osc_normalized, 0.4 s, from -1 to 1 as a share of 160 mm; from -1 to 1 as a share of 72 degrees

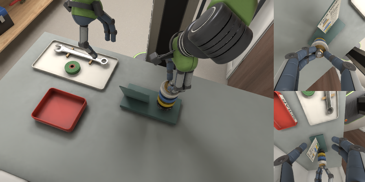R 512 -297 183, 12 26 -96, -91 42 0, 66, tips 0 -42 145, 12 41 147, -12 41 147. L 612 -83 164, 4 -2 -100, -95 -30 -3, 19, tips 0 20 145, 12 -16 146, -12 -16 146. Base. Camera 922 -187 596, -53 1 -85, -7 100 5

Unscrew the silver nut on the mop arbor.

[0.000, 0.000, 0.000, 0.000, 0.000, 0.000, -0.04, 0.000, 0.000, 0.000, 0.000, 0.000, 0.000, 0.000, 0.000, 0.000, 0.007, -0.005, -0.004, 0.006, 0.038, 0.600, 1.00, 0.000, -0.089, -0.035, 0.000, 0.070, -0.021, 0.000, 0.075, -0.025, 0.000, 0.000, 0.000]
